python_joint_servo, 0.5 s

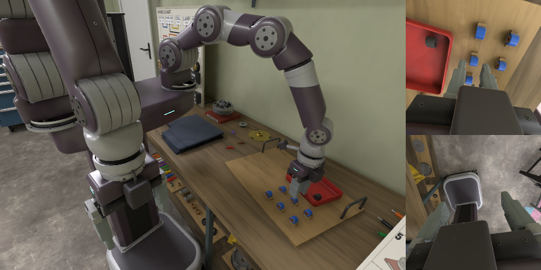R joints -3 14 26 114 0 25 3, 376 -171 236, 0 0 -100, 0 -100 0, 94. L joints 14 56 29 64 0 31 -32, 506 297 66, -1 0 -100, -31 -95 0, 28. Torso joints 796. Base. Camera 627 -252 555, -61 60 -51, 70 72 1
right.servo_j([-0.057, 0.251, 0.462, 1.993, 0.000, 0.436, 0.057])
right.gripper.move(0.094)
left.servo_j([0.238, 0.977, 0.512, 1.124, 0.002, 0.535, -0.556])
left.gripper.move(0.028)
torso.move(0.796)
base.move(0.000, 0.000, 0.000)

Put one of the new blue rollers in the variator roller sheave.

left.servo_j([0.237, 1.051, 0.515, 1.080, 0.002, 0.504, -0.582])
